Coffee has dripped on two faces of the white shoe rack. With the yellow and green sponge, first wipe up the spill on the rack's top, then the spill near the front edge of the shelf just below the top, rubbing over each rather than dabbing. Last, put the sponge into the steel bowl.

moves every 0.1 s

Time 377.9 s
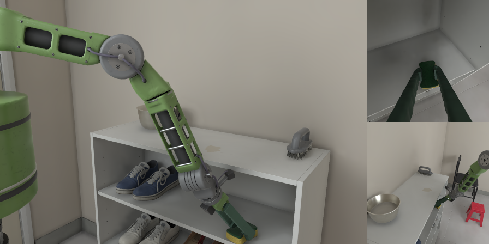C513 R550651498551576540563499422042e461504460

R478502518
R496502507
R514502495
R528502484
R535502475
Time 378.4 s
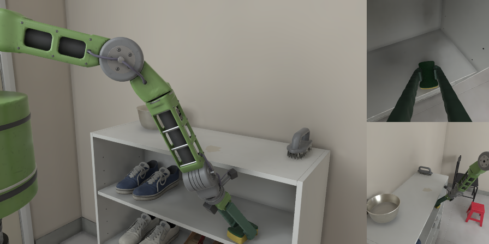C513 R553651499549577541564500423042e460505460

R531501475
R521501479
R505502490
R491502501
R478502512
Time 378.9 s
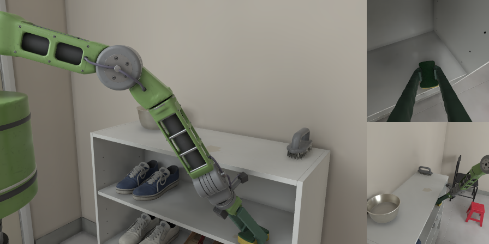C513 R557651493550576541563500423042e460510455

R468502519
R465502523
R467502524
R475502519
R483502514
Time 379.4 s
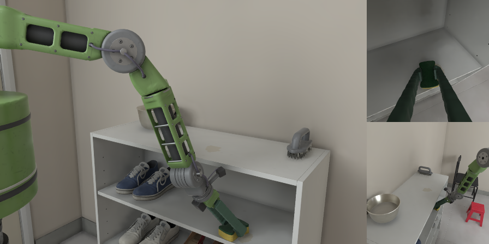C513 R543651503551576540563499422042e461501464

R491502508
hold
R497502501
hold
R498501500
